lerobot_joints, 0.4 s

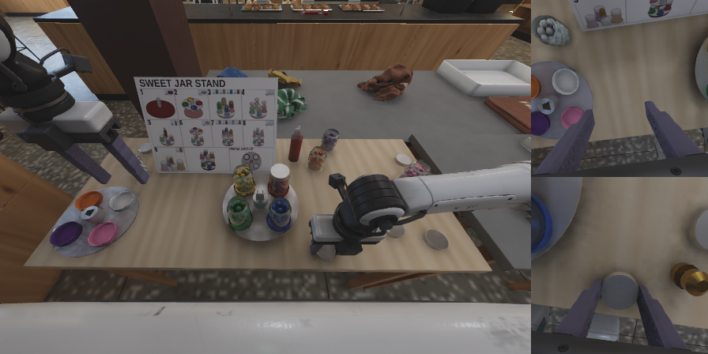R joints 78 47 -100 138 -110 84 92, 274 -157 14, 0 0 -100, 0 -100 0, 53. L joints 121 69 -110 118 -76 93 48, 380 315 189, 0 0 -100, 1 -100 0, 76. Torso joints 359. Base. Head 0 53. Camera 144 0 500, 60 0 -80, 0 -100 0
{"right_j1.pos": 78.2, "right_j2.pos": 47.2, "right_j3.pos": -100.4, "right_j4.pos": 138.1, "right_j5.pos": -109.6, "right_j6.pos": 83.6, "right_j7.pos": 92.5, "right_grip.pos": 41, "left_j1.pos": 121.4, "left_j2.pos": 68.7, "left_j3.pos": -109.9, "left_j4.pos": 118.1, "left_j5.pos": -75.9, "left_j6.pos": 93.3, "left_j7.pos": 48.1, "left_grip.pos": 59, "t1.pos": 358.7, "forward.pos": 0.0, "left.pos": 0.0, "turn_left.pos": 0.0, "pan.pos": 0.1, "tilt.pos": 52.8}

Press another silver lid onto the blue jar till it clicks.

{"right_j1.pos": 83.8, "right_j2.pos": 47.2, "right_j3.pos": -94.2, "right_j4.pos": 140.2, "right_j5.pos": -99.5, "right_j6.pos": 87.7, "right_j7.pos": 93.1, "right_grip.pos": 33, "left_j1.pos": 121.4, "left_j2.pos": 68.8, "left_j3.pos": -109.9, "left_j4.pos": 118.1, "left_j5.pos": -75.9, "left_j6.pos": 93.3, "left_j7.pos": 48.1, "left_grip.pos": 59, "t1.pos": 358.7, "forward.pos": -0.2, "left.pos": 0.0, "turn_left.pos": 0.0, "pan.pos": 0.0, "tilt.pos": 52.8}
